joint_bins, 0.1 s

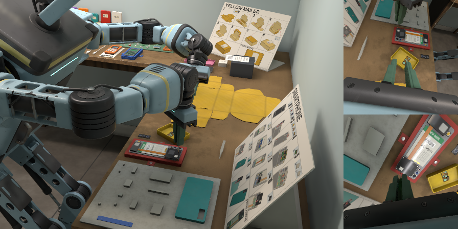R joints 124 13 -92 81 -87 89 23, 548 -19 80, 1 0 -100, -72 70 0, 8. L joints 112 55 -78 97 -57 68 -59, 529 181 126, -4 -72 -70, -100 6 0, 20. Torso joints 346. Base. Camera 728 -940 676, -19 86 -48, 97 24 4

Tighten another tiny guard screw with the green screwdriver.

127 130 129 129 127 129 83 0 128 128 128 128 128 128 128 47 128 128 128 128
